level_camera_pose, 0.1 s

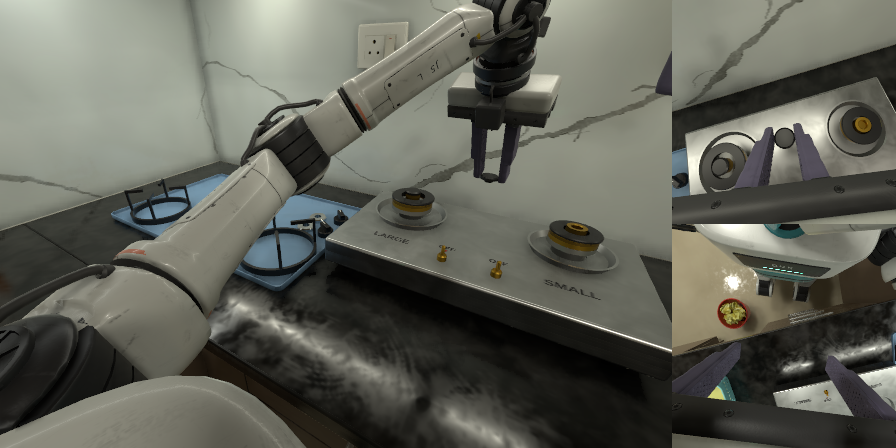R 173 0 69, 0 100 0, -59 0 81, 128. L 270 172 505, 31 88 37, 77 0 -64, 29. Base. Head 54 29. Camera 354, 0 48 88, 100 0 0
R543500267500600500441500581128 L568543376531588537577500436029 B500500500 E500500

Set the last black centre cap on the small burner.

L579543368534588534570500429019 E499500
